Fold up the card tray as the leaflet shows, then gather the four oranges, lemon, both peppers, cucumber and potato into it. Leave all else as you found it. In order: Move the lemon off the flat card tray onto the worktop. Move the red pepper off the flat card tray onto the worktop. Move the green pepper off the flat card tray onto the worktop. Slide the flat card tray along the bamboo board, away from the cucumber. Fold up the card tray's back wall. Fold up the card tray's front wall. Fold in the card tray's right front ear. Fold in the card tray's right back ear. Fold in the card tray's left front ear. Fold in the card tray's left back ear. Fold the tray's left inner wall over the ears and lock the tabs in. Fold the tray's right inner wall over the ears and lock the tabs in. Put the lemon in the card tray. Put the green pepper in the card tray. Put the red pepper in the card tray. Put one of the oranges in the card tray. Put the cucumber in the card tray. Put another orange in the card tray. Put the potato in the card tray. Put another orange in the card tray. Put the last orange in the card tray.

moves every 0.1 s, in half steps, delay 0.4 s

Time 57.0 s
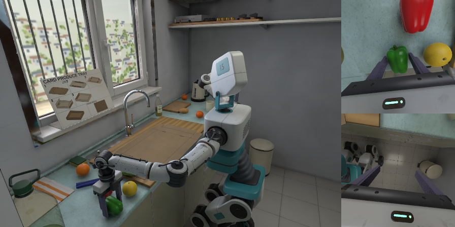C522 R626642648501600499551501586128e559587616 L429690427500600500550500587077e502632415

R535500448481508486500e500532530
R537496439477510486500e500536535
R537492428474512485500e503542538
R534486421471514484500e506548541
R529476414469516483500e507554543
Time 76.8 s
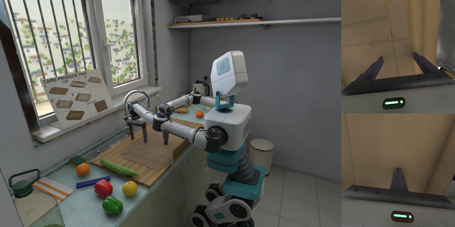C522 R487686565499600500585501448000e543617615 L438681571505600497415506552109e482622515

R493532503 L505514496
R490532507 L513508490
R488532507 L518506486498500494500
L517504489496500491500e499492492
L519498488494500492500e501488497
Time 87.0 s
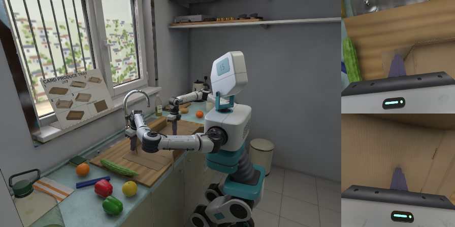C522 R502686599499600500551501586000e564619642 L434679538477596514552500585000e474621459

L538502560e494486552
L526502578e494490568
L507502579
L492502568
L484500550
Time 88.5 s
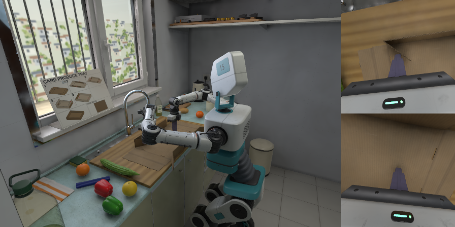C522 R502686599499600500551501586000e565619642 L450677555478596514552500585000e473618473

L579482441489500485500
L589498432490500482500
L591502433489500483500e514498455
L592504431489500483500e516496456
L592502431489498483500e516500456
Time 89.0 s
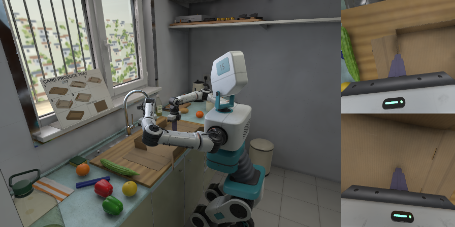C522 R502686599499600499551501586000e564619642 L456664540483598511552500585000e475613461

L590502431489498483500e515506459
L591502433490500481500e518504460
L593502432490500481500
L591506433488500481500
L581528440489500483500
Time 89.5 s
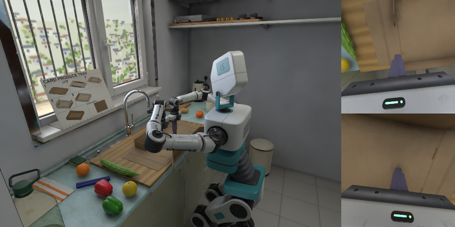C522 R502686599499600500551501586000e564619642 L481664521496600502552500586000e479613448

L564552451492500486500
L540568470
L511568489498500494500
L474542496
L449514493
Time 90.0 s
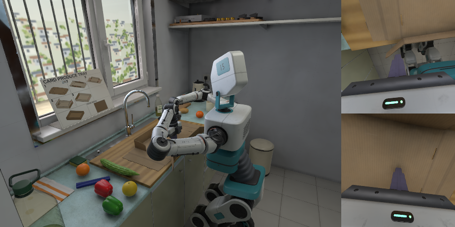C522 R502686599499600500551501586000e564619642 L505668504511599493552500585000e484616437

L440502491
L433500491
L423500509e494494511
L420502525
L436502540499500503500
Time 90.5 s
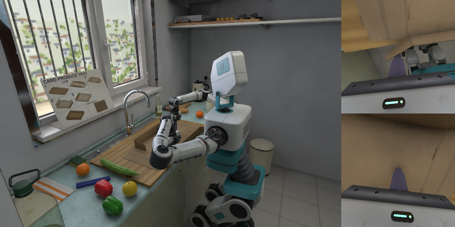C522 R502686599499600500551501586000e564619642 L501679500514599492552499585000e487623432

L459502548
L469500550
L473500550
L488502555
L503502559
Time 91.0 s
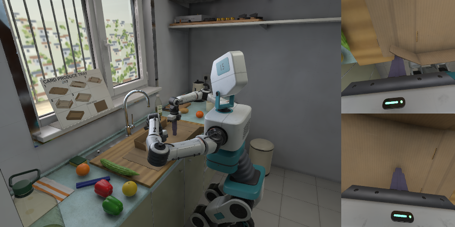C522 R502686599499600500551501586000e564619642 L483679505514599492552500586000e484623436

L510502561
L515500561
L533500562e487484557
L554500560e491482556
L563500545e494488542
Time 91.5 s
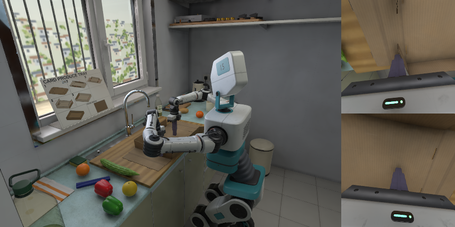C522 R502686599499600500551501586000e564619642 L480679520514599491552500585000e477620450

L561502526e497492529
L550502511
L532500504
L505500502
L478500500
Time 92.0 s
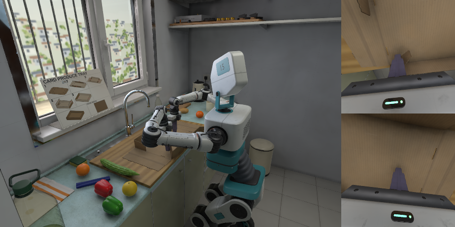C522 R502686599499600500551501586000e564619642 L493679534513599491552501585000e474617465

L450496491
L433490476
L435480460
L449474450
L471484467
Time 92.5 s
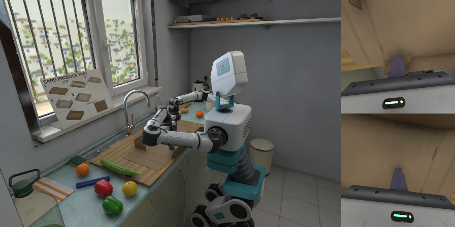C522 R502686599499600500551501586000e564619642 L495679535513599492552500586000e474616467

L489496489
hold
hold
hold
hold
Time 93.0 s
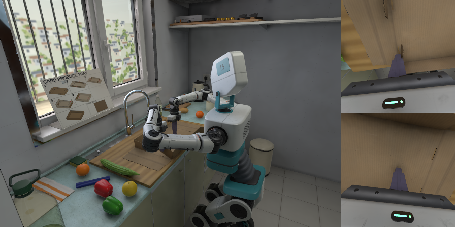C522 R502686599499600500551501586000e564619642 L482674526514599492552499586000e475618457

hold
L499502503
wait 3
R500510500 L499470509
R498496501 L499442522e502466525
R498466501 L497448554502500506500
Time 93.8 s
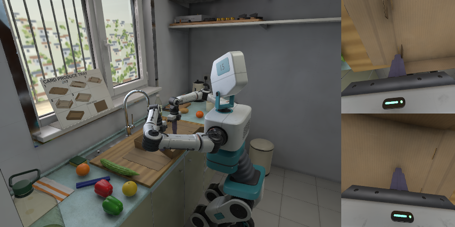C522 R502686599499600500551501586000e564619642 L482674526513599492552500586000e475618457

R498434501 L494472583506500508500
R495414509 L494490598506500508500
R488414523 L492500603506500508500
R473438550503500503500e507472495 L492502605507500510500
R461468577506500508500e507486501 L493506603507500510500
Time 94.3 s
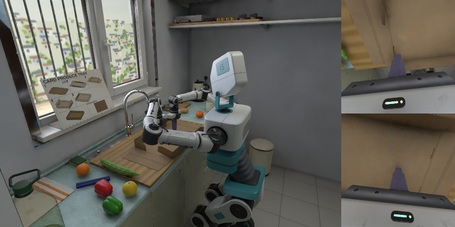C522 R502681599500600500552500586000e564618641 L482665534511599493552500586000e475612463

R456488592506500508500e509498505 L494526594506500508500
R455498595506500508500e504506505 L494550578506500508500
R452500592506500508500e498506501 L494572548
R452502592507500510500 L497586519
R452502592507500510500 L499578503
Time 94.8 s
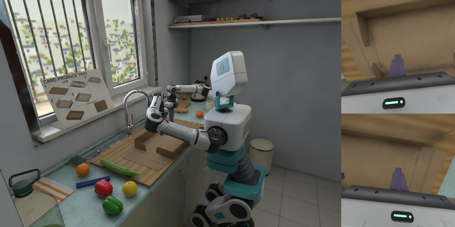C522 R495664612496600502552500586000e566610640 L480665562503600498552500585000e476609487

R453502594507500510500 L499558498e494522496
R453502594508500509500 L499538498
R453508589508500508500 L500524500
R460536575505502507500
R469564556505502507500 L500520500
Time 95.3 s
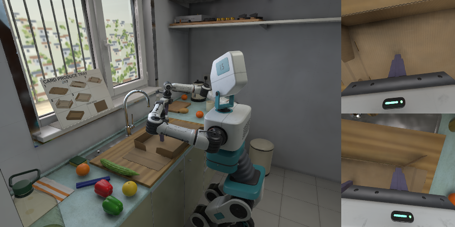C522 R483664638488599506551501586000e564612640 L480684571501600499552500585000e475617496

R483572531
R491560510
R496536502
hold
hold
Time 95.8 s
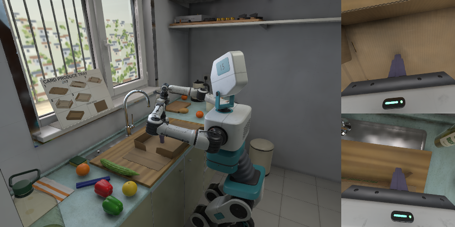C522 R473673658483598510552500585000e557617635 L480686571500600500552500586000e475618496

hold
hold
R522502506
R549502512
R560502518
R559502512
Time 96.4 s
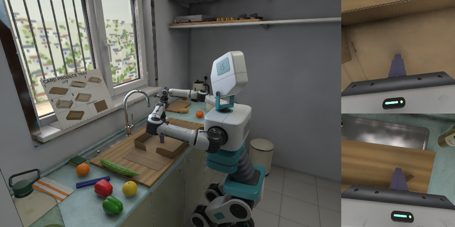C522 R473679658482598511552500585000e558621637 L480686571500600500552500586000e475618496

R572502496
R581502477
R565504464
R541504454
R529502451e522490506
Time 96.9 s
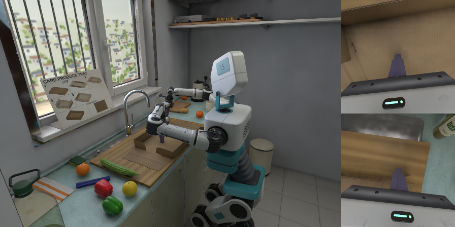C522 R485679660482598512552500585000e571621647 L480686571500600500552500586000e475618496

R525502450
R510502446
R495502441
R487502438
R481502441
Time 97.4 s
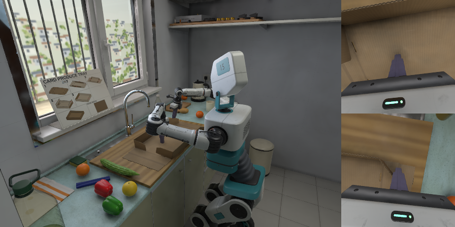C522 R501679650482598512552500585000e587620653 L480686571500600500552500586000e475618496

R464502439
R445502441
R434502456
R435502475
R448502489
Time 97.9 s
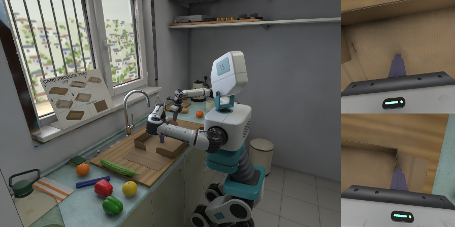C522 R500679634482598511552500585000e583618652 L480686571500600500552500586000e475618496

R464502498
R490502502
R517502504
R547496513
R565488525
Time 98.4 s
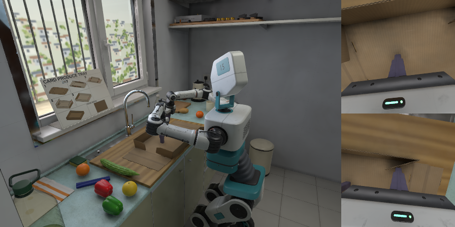C522 R485679624483598511552499585000e567618643 L480686571500600500552500586000e475618496

R562480543e566486533
R551470550
R544448527497500497500
R543430495496500495500
R566450470495498489500
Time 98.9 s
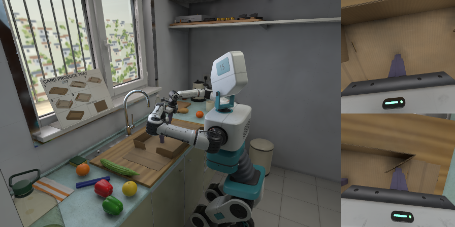C522 R492678627482598511552500585000e574618647 L480686571500600500552500586000e475618496

R591482457494500485500
R600500454491500484500
R601502451491500484500
R603504450491500484500e548498510
R603504450491500484500e547498508
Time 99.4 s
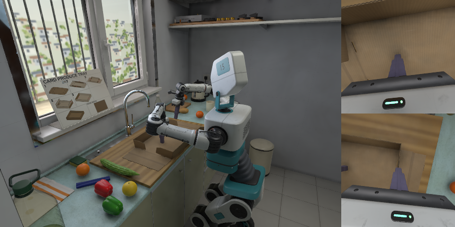C522 R507664630485598509551500586000e586612651 L480686571500600500552500586000e475618496

R603502452490500482500e544500507
R601502451489500483500e544502505
R601502451489500483500
R602506453491502484500
R591528457492502486500
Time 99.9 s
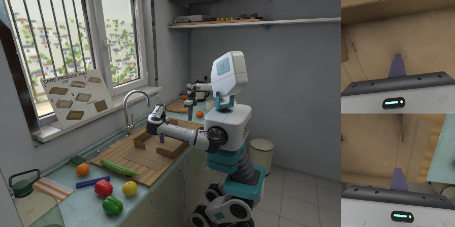C522 R535664616497600502551500586000e599612655 L480686571500600500552500586000e475618496

R574554464492500486500
R543568478e519524505
R514568496
R493542525
R482514551
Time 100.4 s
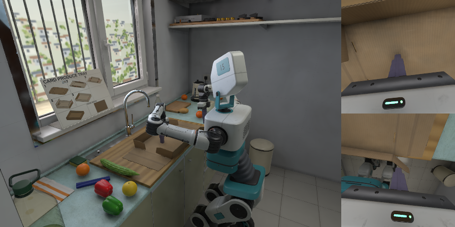C522 R563666603509599494552500585000e611615656 L480686571500600500552500586000e475618496

R480502561
R476502562
R457500564
R441500560
R436502538e457486501
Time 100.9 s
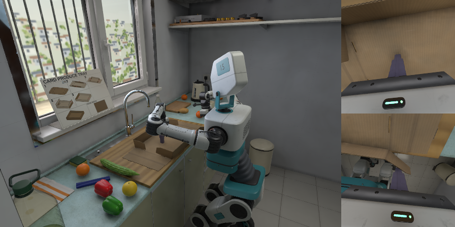C522 R567679606513599492552500586000e617621657 L480686571500600500552500586000e475618496

R437502516e447482498
R439500504
R441502499
R446502486
R450502469
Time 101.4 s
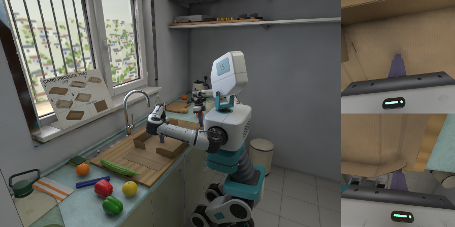C522 R555679621514599491552501586000e613622657 L480686571500600500552500586000e475618496

R451502462
R452502459
R461500443
R471500426e447488481
R490502424e457484481
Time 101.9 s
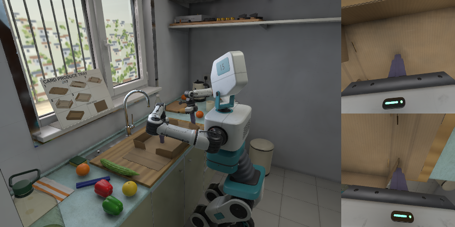C522 R540679618513599492552500586000e598619656 L480686571500600500552500586000e475618496

R507502434
R512500451
R511500469
R502502495
R491500519
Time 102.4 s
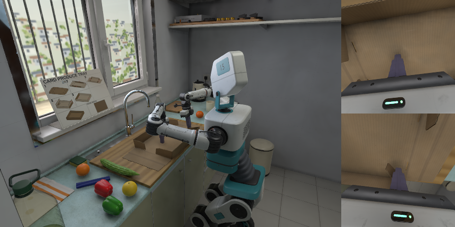C522 R531679601513599492552500586000e582616651 L480686571500600500552500586000e475618496

R486496549
R488490570
R504480576
R519476577
R517490586503500503500e559500516
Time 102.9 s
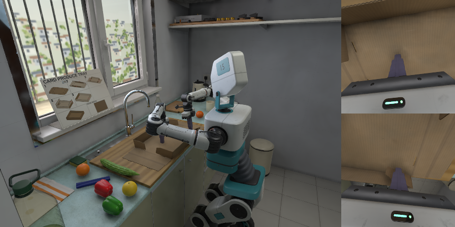C522 R533679595513599492552500586000e581616650 L480686571500600500552500586000e475618496

R507506599505500507500
R503514605506500508500
R503514601506500508500
R502510562504500505500
R500504522
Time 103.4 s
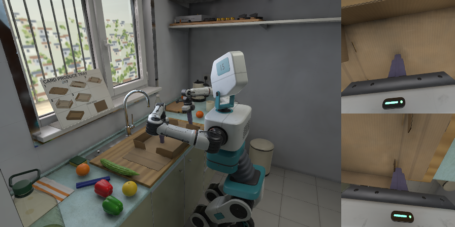C522 R535675616512599492552501586000e593617655 L480686571500600500552500586000e475618496

hold
hold
R497502499502500499500
hold
R499504518501500502500 L500522500
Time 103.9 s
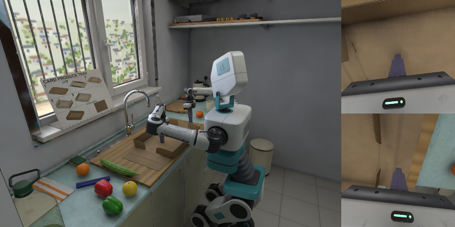C522 R536677636506600495552501586000e604621657 L480686571500600500552500586000e475618496

R499508550502500506500 L500526500
R500516576503500507500 L500528500
R501524589506500508500
R501534575505500507500
R500546541e518508501
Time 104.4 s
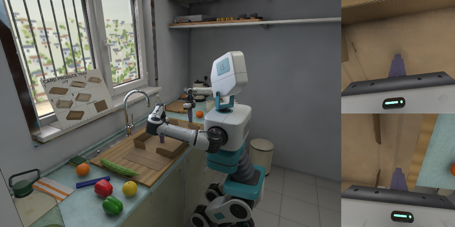C522 R536677637506600497552500586000e604621657 L480686571500600500552500586000e475618496

R495540509e504502500
R487518486e489502500
R485498480
R489486485
R488466488
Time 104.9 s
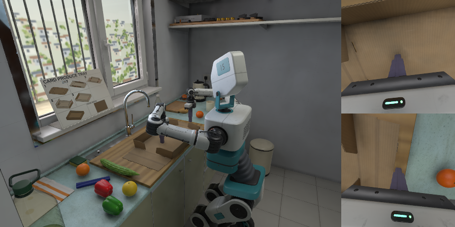C522 R537685655500600499552501586000e611625658 L480686571500600500552500586000e475618496

R485448480
R479440470
R471444456 L501528502
R465460448
R463484444
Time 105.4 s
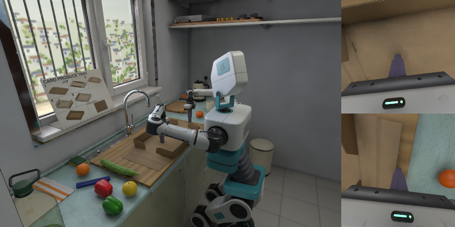C522 R535683653501600501552499585000e609623658 L480686571500600500552500586000e475618496

R467510453
R477534466
R484528477
R484488477e484484494
R479462470498500501522
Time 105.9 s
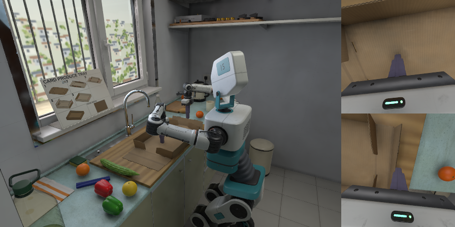C522 R529670643501600501552499585000e601618656 L480686571500600500552500586000e475618496

R476458464
R476468463498500501540
R476482463498500501538
R476500464498498501523
R479514470
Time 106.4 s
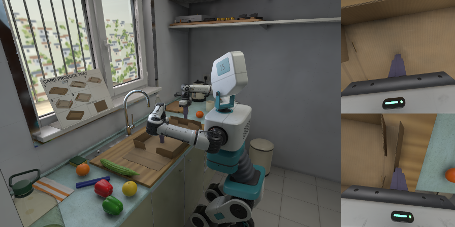C522 R525670636500600501552499585000e596616655 L480686571500600500552500586000e475618496

R484526477
R488536481499500498500
R489540485
R492540491
R492544492499500498494
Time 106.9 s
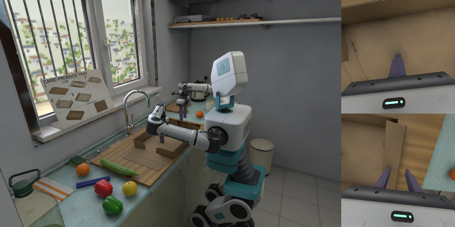C522 R519666627499600500552500586052e589614652 L480686571500600500552500586000e475618496

R492554491
R492568491501500497487
R496572495
R501556502503500497492
R500532504
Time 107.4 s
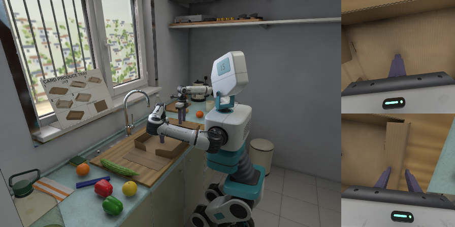C522 R517671624498600499552501586051e586616652 L480686571500600500552500586000e475618496

R500518506501500497470
R504508509
R507504517
R506502515
R505500513504500498500e507492501
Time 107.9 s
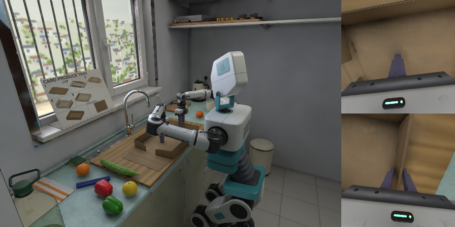C522 R516683622499600499551501586030e585621653 L480686571500600500552500586000e475618496

R505498513e507492501
R505496513e510494502
hold
hold
hold
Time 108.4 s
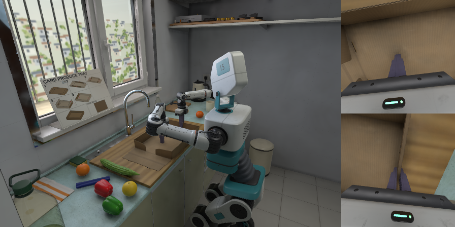C522 R517683623500600500552501586009e586620653 L480686571500600500552500586000e475618496

R503504507 L499514498
R502510504 L500498504500500500500
R502512504 L504472520507500497500
L512446543515500494500
L518450568518500492500
L523466590518500492500e516492543
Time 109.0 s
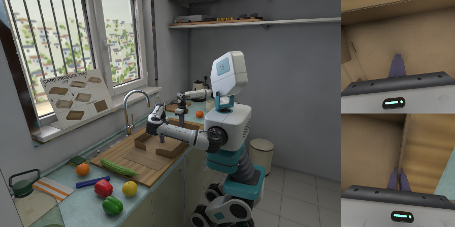C522 R517683623500600500552500585009e586620653 L480686571500600500552499586000e475618496

L525474600519498494500
L526474602519498494500
L526474602520498491500
L526474602520500491500
L525474600519500494500e534498555
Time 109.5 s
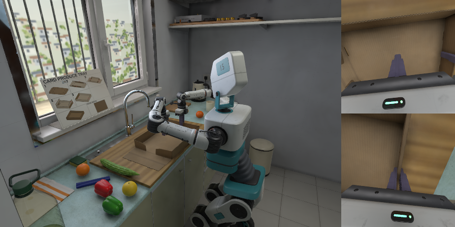C522 R517683623500600500552500585009e586620653 L483676585506599513551486585000e477616502

R502512504500500500506 L526474602521498493500
L524476603521498493500
L523486597519498494500
L519510575514500496500
L511536547508500499500
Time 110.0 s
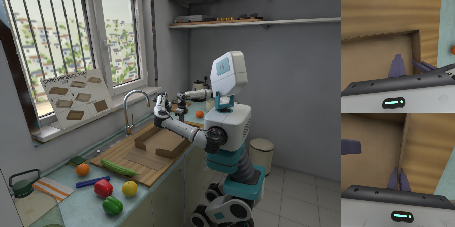C522 R517683623500600500552500585009e586620653 L491668613513595530549468581000e485616519

R500516504 L504542524
R500520504 L502538510
R500522504 L500542506
R502524504 L500552506
L500554506
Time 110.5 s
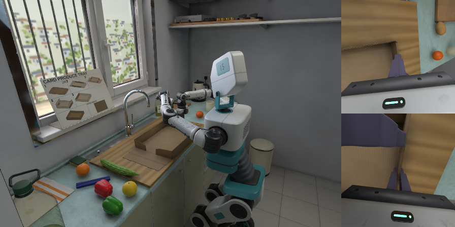C522 R517683623500600500552500585009e586620653 L497668634517589542546455576000e496621532

hold
hold
R499510503 L499526503
R498500501500500496525 L496502495e503484503
R498498501 L489476474493500505500
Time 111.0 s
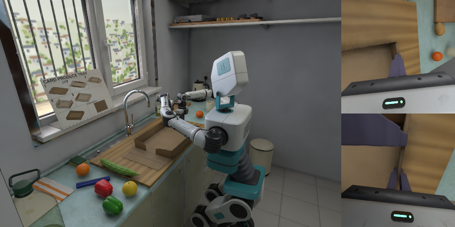C522 R517684623498600500552501585009e586620653 L497670635518587545546452575000e494623531

R498492501 L480454448493500505500
R500462500 L468464418492500506500
R500430500 L461488402489500505500
R500420500 L458500396488500503500e451488419
R498426496500500500495 L458502394488500503500e458488420
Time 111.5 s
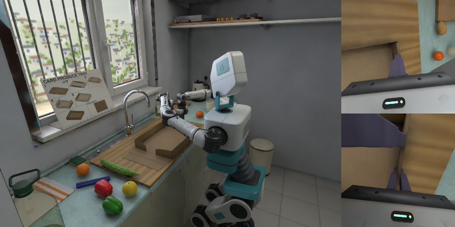C522 R517684624500600500552500585009e586620653 L496668633517589542546455576000e494620530

R483450479 L458502394488502503500e464492420
R462476457500500500487 L459504393488502503500e470492419
R444494439 L459504393488500503500
R436500430500500500485 L459502393488500503500
R432502427e424486448 L458500394488502503500
